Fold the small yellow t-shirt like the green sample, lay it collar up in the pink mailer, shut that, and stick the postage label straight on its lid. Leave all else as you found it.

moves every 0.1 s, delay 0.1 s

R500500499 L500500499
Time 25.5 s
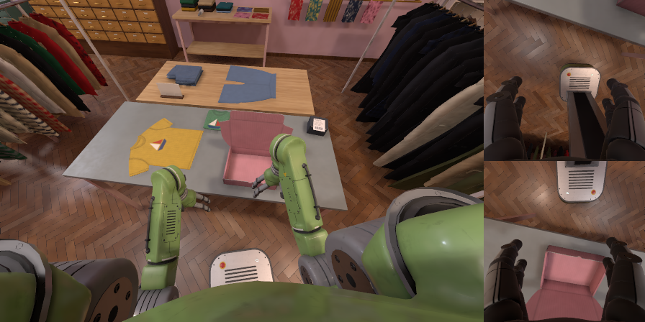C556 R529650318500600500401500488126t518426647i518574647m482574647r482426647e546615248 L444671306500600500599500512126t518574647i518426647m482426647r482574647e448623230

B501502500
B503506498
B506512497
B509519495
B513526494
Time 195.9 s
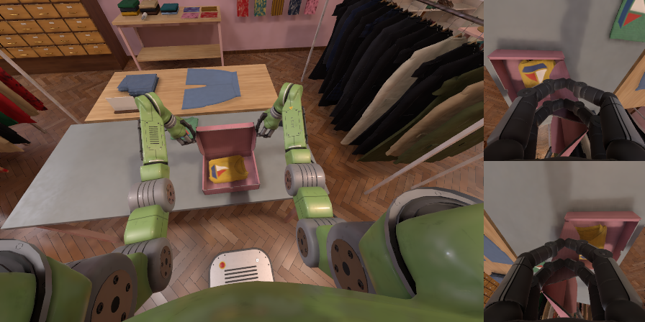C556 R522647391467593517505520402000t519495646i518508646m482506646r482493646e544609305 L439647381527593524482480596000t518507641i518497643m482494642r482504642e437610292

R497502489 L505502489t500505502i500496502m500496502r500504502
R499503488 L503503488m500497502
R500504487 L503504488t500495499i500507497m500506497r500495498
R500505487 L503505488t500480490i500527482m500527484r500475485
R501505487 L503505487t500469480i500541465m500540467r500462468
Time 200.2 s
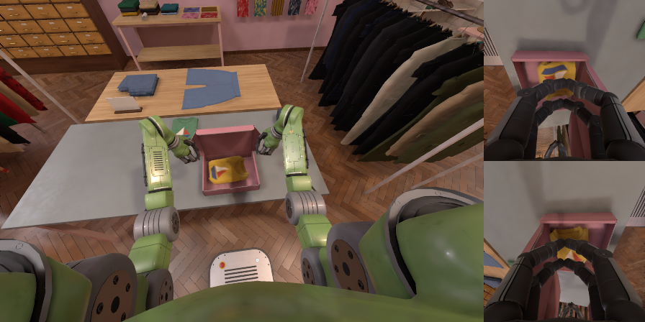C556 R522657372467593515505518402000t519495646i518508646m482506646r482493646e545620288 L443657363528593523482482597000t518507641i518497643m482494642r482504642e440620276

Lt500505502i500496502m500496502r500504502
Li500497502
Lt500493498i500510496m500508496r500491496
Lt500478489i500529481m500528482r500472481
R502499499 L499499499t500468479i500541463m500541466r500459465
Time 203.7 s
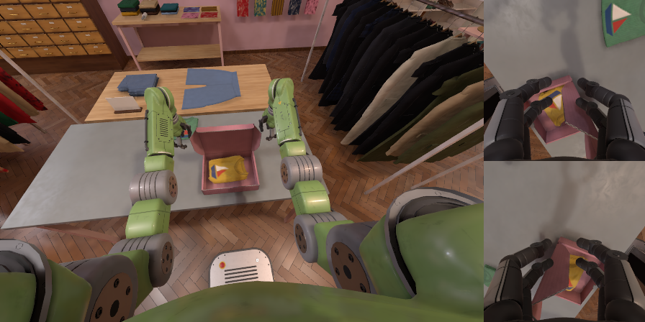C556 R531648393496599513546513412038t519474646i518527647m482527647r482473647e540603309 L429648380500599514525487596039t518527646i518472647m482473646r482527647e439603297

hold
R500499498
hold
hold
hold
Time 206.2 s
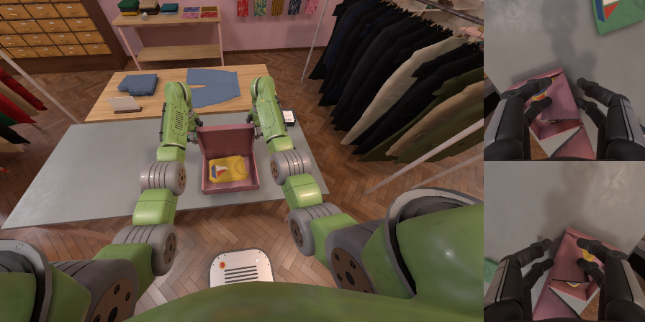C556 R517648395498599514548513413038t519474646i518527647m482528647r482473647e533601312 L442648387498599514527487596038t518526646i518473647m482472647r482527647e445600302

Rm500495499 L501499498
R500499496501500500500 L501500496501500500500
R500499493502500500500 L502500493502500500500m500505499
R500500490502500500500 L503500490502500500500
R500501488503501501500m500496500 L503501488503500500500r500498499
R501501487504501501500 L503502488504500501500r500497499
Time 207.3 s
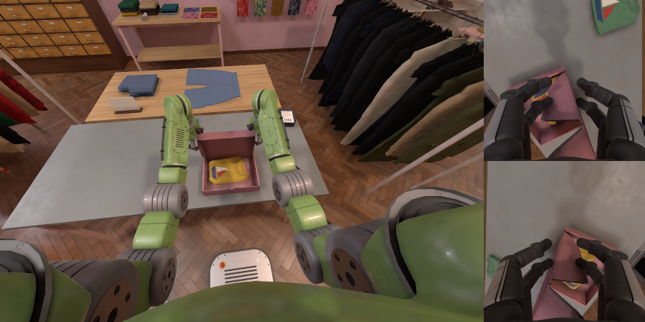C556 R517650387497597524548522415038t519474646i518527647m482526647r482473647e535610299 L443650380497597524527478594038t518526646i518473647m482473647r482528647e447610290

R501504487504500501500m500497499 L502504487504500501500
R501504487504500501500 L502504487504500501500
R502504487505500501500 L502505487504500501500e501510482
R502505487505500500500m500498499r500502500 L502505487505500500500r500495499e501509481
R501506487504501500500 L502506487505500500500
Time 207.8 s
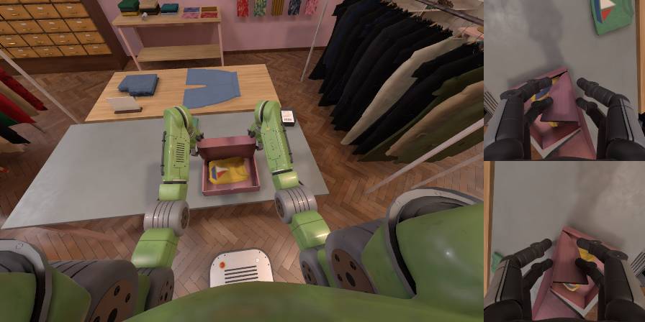C556 R518652381496595532548530417037t519474646i518527647m482525646r482473646e537616289 L444652373496595532527471592038t518526646i518473647m482474647r482528647e447617280

R501506487504501501500 L502506488504500501500
R501506488505500501500m500499500 L502507488504500501500r500495499
R501506489505500501500 L502507488505500500500
R501506489504500500500r500502500 L502507489504500500500
R501506490504500500500r500502500 L502507490504500501500
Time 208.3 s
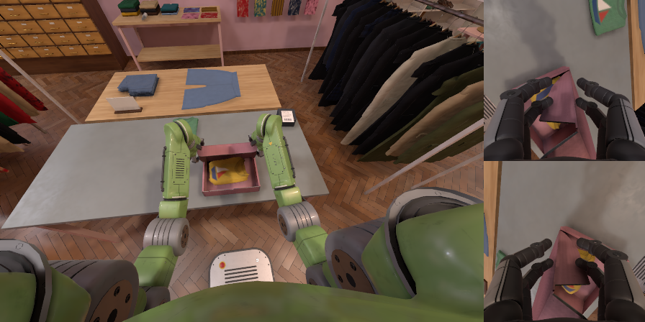C556 R519655375495591541547538421037t519474646i518527647m482526646r482473646e539622279 L444655367495591541527462588038t518526646i518473647m482474647r482527646e447623270

R501505492503500501500 L502506491503500501500
R500504493502500501500 L501504493502500500500
R500502496r500502500 L501503496r500495500
R500501498501500500500
L501501499500500500500
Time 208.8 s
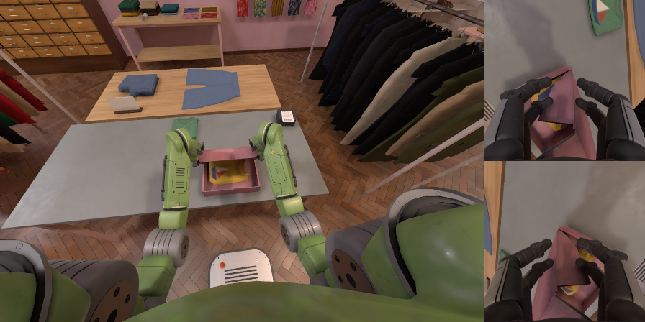C556 R519657373494589545547542422037t519474646i518527647m482526646r482474647e540626274 L445657365495589545527458587038t518526646i518473647m482474647r482526646e448626264

hold
Rm500499500
R500500498 L500501498
R500502497501500500500 L501503496501500500500r500496499
R500504495 L501504494502500500500
R500505493502500500500 L501505493502500500500r500497499
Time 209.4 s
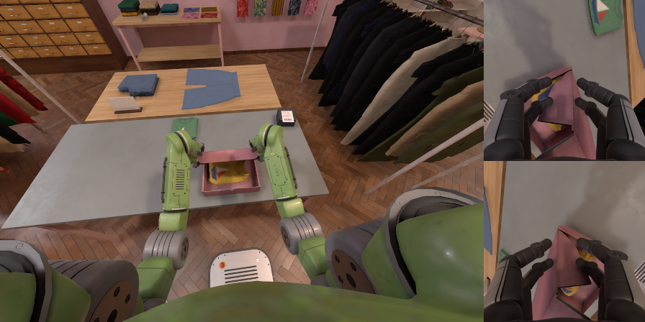C556 R519658372494589546547543423037t519474646i518527647m482527647r482474647e540626272 L445657364495589546528457586038t518526646i518473647m482474647r482526647e448626262

R501506492503501500500 L501507492502500501500
R501506492503501501500m500498500 L501507492502500501500
R501507492503500501500 L501507492503500500500m500504498
R501507493503500500500 L501508493504500500500
R500507493504500500500 L501508493504500501500r500498500
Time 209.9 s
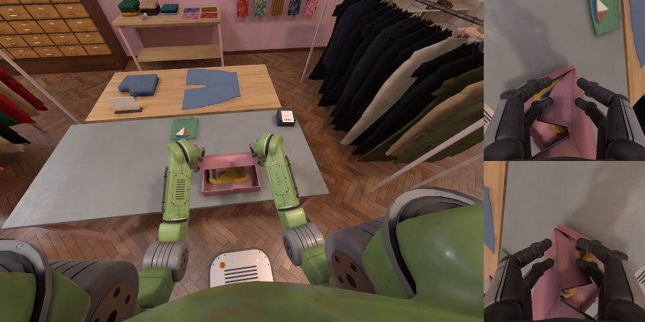C556 R519661369494586550547547425037t519474646i518527647m482527647r482474647e542629266 L445660361494587550528454584038t518526646i518473647m482474647r482526646e448629256

R500508494504500501500 L501508493503500501500
R500508494504500501500 L502508494503499500500
R501508494504500501500m500497499r500501499 L502508494504499500500m500503500
R500508494504500500500 L501508494504500501500
R500508495504501500500 L501508495504500501500
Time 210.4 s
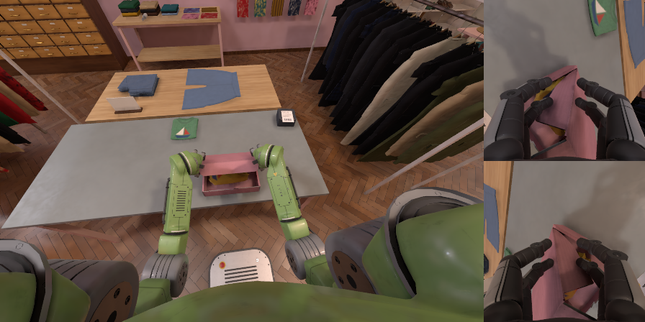C556 R520665366493582557546553429037t519474646i518527647m482527647r482474646e544632259 L446665358493582556528447580038t518526646i518473647m482474646r482526646e448632249

R500507495504500501500 L501508495504500500500
R501508495504500501500 L501508495504500500500r500498500
R500508495504500501500r500500501 L501508495504500501500
R500508495504500500500m500496500 L501508495504500501500
R500508495504500500500 L501508495504500500500
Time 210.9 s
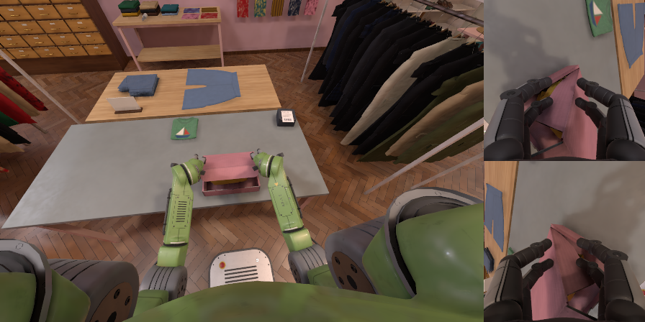C556 R520669363492578562546558433038t519474646i518527647m482527646r482473646e545634252 L446669355492578562529442576038t518526646i518473647m482474646r482526646e448635241

R500508495504501501500 L501509495504500500500m500504500
R500508496504501501500 L501509496504500501500r500498500
R500508496504500501500r500502500 L501508496504500501500
R500507497503500501500 L501507497503500500500
R500505497502500500500m500496499 L501506498502500500500
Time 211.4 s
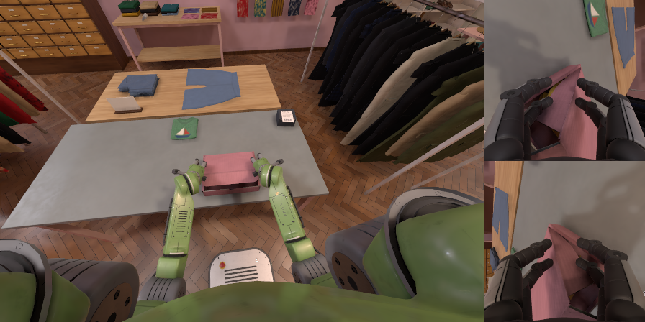C556 R520674361492573568545563437038t519474646i518527647m482527647r482473647e547636246 L446673353492573568530437572038t518526646i518473647m482473647r482526647e447636235

R500503498502500500500 L500504499
L500502499501500500500r500498500
Rr500502499
hold
Rt500499500 Lr500498500
R501494500498501500500t500494500i500506500m500503499r500496500
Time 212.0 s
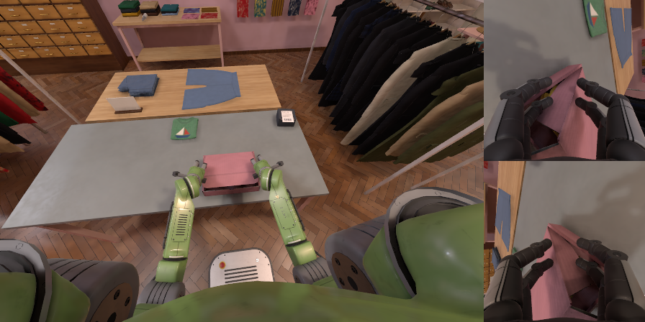C556 R520675361492572569545565439038t519474646i518527647m482527647r482473647e548636244 L446675353492572569530435570038t518526646i518473647m482474647r482527647e447637233

R504486499496501501500t500488500i500511500m500510499r500488500
R504478497494502501500t500485500i500515500m500517499r500483500 Lm500503499
R503474495492504502500m500516498r500487500
R500473492490505502500m500510500
R496472490488506503500m500503500
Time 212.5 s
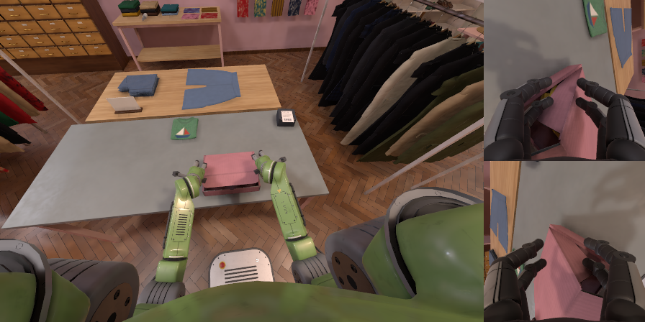C556 R522667359492577563541560432065t519459647i518540647m482541646r482459647e547634247 L446675353492572569530435570038t518526646i518473647m482474647r482527647e447637233

R492476489487507503500m500499501
R489484488486507502500 L501500500r500497499
R485491487486507502500 Lm500502499r500496499
R481497487487508502500m500496500
R475500486486508503500m500494500
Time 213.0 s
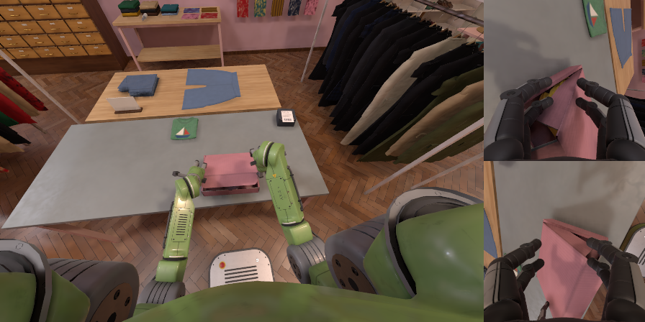C556 R518657353496589545530544415069t519457646i518543647m482548647r482457647e544628257 L446675353492572569530436570038t518526646i518473647m482473647r482527647e447637233

R467501485486509504500m500489500
R461502485486510505500m500483501
R501499500501500500500t500498500i500502500m500474502r500498500 L500500499500500500500m500508500
R519498508507499498500m500480501 L497500499m500507500r500501500
R510500500502502501500m500499500 Lm500502500
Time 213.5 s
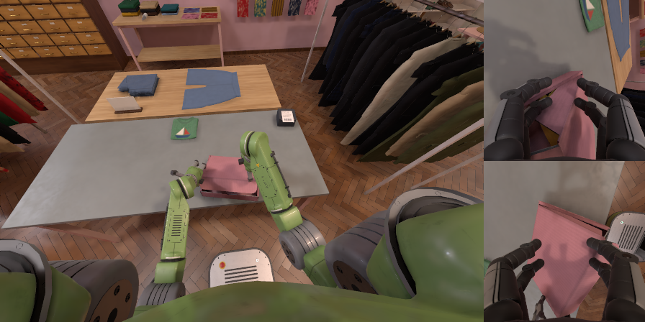C556 R512657348501595530528529408070t519457646i518543647m482544647r482457647e541624263 L445675353499571571536434566038t518526646i518473647m482474646r482525646e448637231

Rm500505500 Lm500498500
hold
hold
hold
R498499497499502501500t500501500i500499500m500499500r500501500 Lr500499500
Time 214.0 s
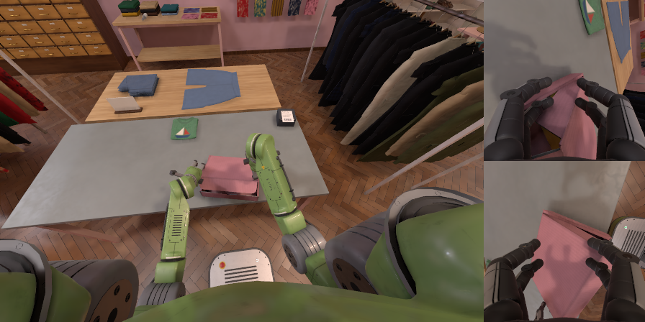C556 R513657349501595532527530409073t519455647i518544647m482544647r482456647e541625263 L444675353496571570535435568038t518526646i518473647m482475646r482526646e448637232

R496498495498504502500t500503500i500496500m500495500r500505500
R494497493497505502500t500508499i500490499m500489499r500511499
R492497491496506503500t500503500i500497500m500497500r500503500
R490498490495508503500t500499500i500502500m500503500r500497500
R489499489495508503500
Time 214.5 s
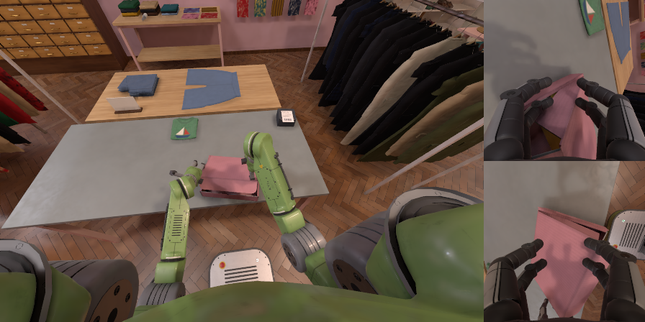C556 R511656346500596527519527406061t519461646i518538647m482537646r482463646e540624264 L444675353496571570535435568038t518526646i518473647m482474646r482527646e448637232

R488500488495508503500t500497500
R487501487495509503500
R485503485495509502500
R485507484495509500500
R486510485495509500500
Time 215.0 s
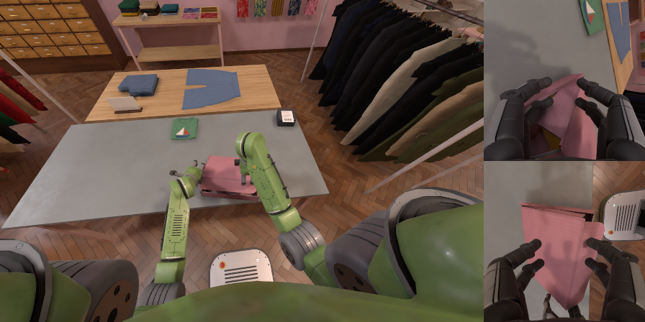C556 R503657340499598518502518402069t519457646i518542647m482543646r482457646e538623265 L444675353496571570535435568038t518526646i518473647m482474646r482527646e448637232

R489512489496508500500
R494516493497505500500 Lr500499500
R498518497
R500517498
R500515499
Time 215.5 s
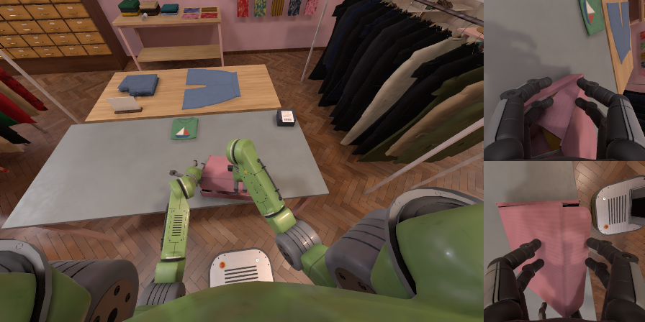C556 R499665335501599512490512401069t519457646i518542647m482543646r482457646e537625265 L444675353496571570535435568038t518526646i518473647m482474646r482527647e448637232

R500509499
hold
hold
R500500499501500500500m500495500 L493496498498498500500t500506500i500494500m500493500r500507500
R500501499502500500500 L486491498496496501500t500512500i500489500m500487500r500514500
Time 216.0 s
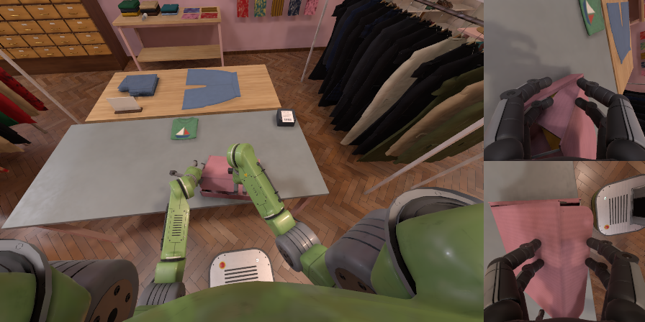C556 R498669335501599512490512401070t519457646i518542647m482543646r482457646e537627264 L444675353496571570535435568038t518526646i518473647m482474646r482527647e448637232

R501501499502500500500m500495500 L488484500495499503500t500517500i500484500m500483500r500518500
R501501500503500500500t500507500i500490499m500492500r500510500 L492478503494503505500t500518500i500482500m500481500r500518500
R501502500503500500500 L495472508493507507500t500518500i500481500m500481500r500518500
R501502500503499499500t500508499i500491499m500492499r500510499 L496469513493510508500t500518500i500481500m500481500r500518500
R501502500504499499500t500508499i500493499m500492499r500510499 L497476516493511508500t500518500i500481500m500481500r500518500
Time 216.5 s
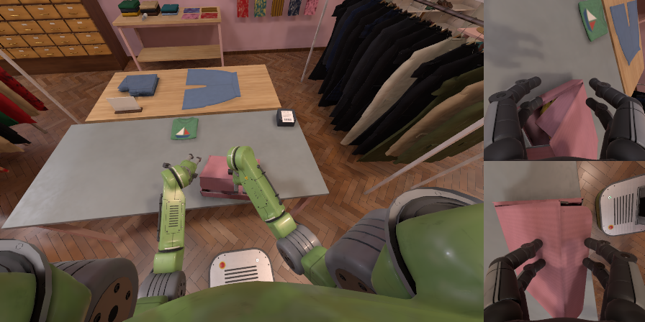C556 R499669335501599517490517402061t519460646i518537646m482537647r482461647e538629263 L438666354492577563541445573080t518549646i518453647m482452647r482548647e448634240

R501502501504500500500i500493500m500492499r500510499 L498485517494511507500t500518500i500481499m500481500r500518499
R501502501503499500500 L501493518495511507500t500514500i500485499m500485500r500515499
R501502502503498500500r500506499 L503498519495512507500
R502502503503498500500 L507500522495512507500i500496500r500504500
R503502504502497500500i500496499 L509500523496512507500
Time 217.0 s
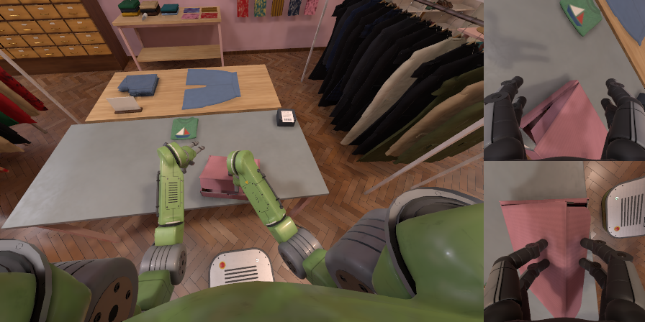C556 R499670336501597523492523403049t519467646i518533646m482532646r482467646e539630260 L438659364494583556563460567126t518574647i518427646m482426647r482573646e447630256

R503503505502497500500 L511501524496512507500
R503502505503497500500 L513502524496512507500
R503501505502497500500t500499501i500499500m500499500r500501501 L515502524496512507500
R503501506502497500500t500498501i500501500m500501500r500500501 L515502523496512507500
R502501506502497500500t500497500m500502500r500498500 L515503522496512507500
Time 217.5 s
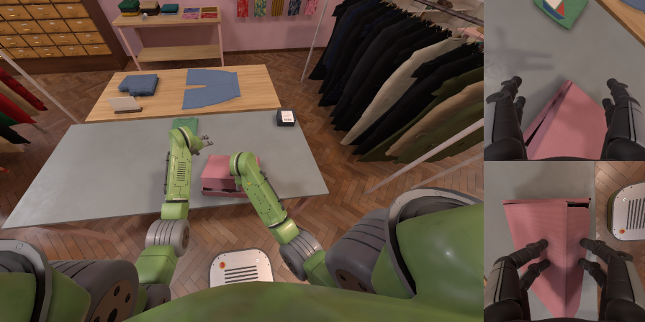C556 R500671339500596527497527404048t519468646i518532646m482531646r482468646e540631259 L444660377494587550581475553126t518574647i518426646m482426647r482574646e448625271

R502501505501496500500t500497500i500502500m500503500r500498500 L516505521496512506500
R503501505501496499500i500502500m500504500r500497500 L518508521497511505500
R503501506501496500500i500502501m500504501 L519513521497511505500
R502501506501497500500 L521518521498512505500
R502500505500497500500i500501501 L523520521498512505500
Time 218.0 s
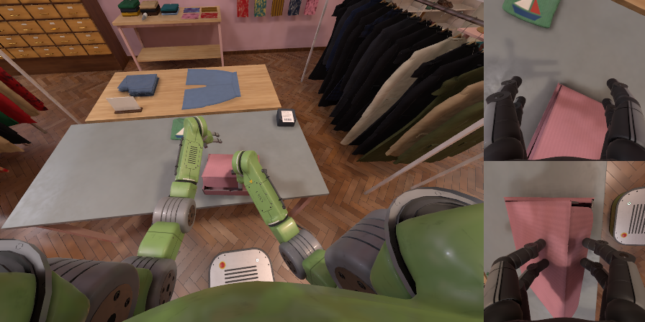C556 R501672342499596529504529404056t519464646i518536646m482535646r482465646e540632260 L453665389494590544593489535126t518574647i518426646m482426647r482574646e451619285

R502499505500496500500 L523522519498511505500
R502499505 L522521517498510504500
R501500504501498500500i500498500m500499500 L518518513499508503500
R501500503501498500500 L514514510499506503500
Ri500497500 L508508504
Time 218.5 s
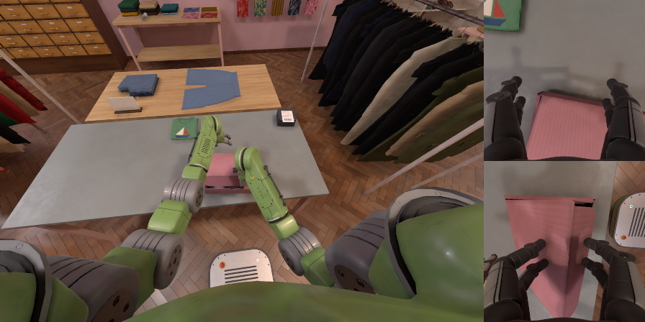C556 R502672345497596529509529405058t519464646i518538647m482537647r482465646e539631261 L465676399495591541599499516126t518574647i518426646m482426647r482574646e456614297

R500500499500499500500
R500500499i500497500
hold
hold
hold
